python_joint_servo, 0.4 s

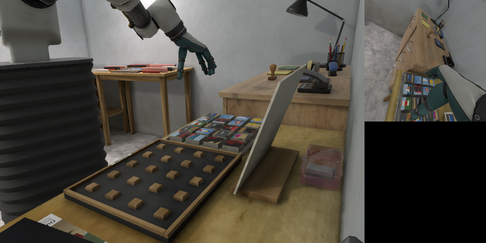R joints -25 88 133 30 -53 67, 414 -360 190, 2 -6 -100, 100 -6 3, 96, tips 15 -12 123, 21 106 124, 4 106 125, -13 107 122, -28 104 102. Torso joints 331. Base. Camera -139 -1047 292, 56 78 -29, 80 -59 -5
arm.servo_j([-0.445, 1.540, 2.314, 0.520, -0.917, 1.174])
arm.gripper.move(0.096)
arm.move_thumb(0.015, -0.012, 0.123)
arm.move_index(0.021, 0.106, 0.124)
arm.move_middle(0.004, 0.106, 0.125)
arm.move_ring(-0.013, 0.107, 0.122)
arm.move_little(-0.028, 0.104, 0.102)
torso.move(0.331)
base.move(0.000, 0.000, 0.000)

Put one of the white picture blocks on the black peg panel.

arm.servo_j([-0.336, 1.302, 2.224, 0.642, -0.947, 0.838])
